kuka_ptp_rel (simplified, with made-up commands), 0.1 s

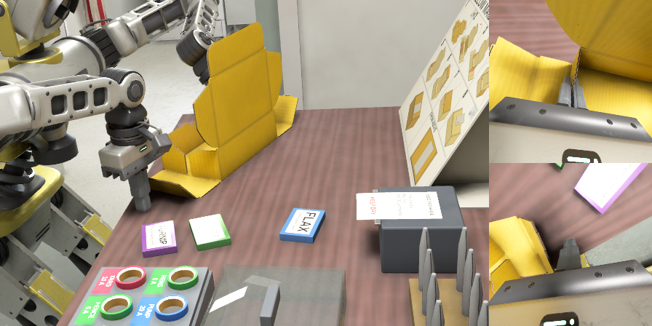R joints 131 56 -120 133 -71 78 -95, 313 -197 836, 1 2 -100, -28 -96 -2, 0. L joints 114 53 -112 135 59 -63 76, 434 134 841, 62 -19 -76, -29 -96 0, 2. Torso joints 227. Base. Camera 793 -1135 1377, -27 86 -42, 96 25 -9

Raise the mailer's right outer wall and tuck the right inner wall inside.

R: PTP_REL {A1 -1.24, A2 -3.22, A3 0.97, A4 -1.23, A5 0.30, A6 -1.22, A7 1.66}
R: GRIP(36.0)
L: GRIP(0.0)
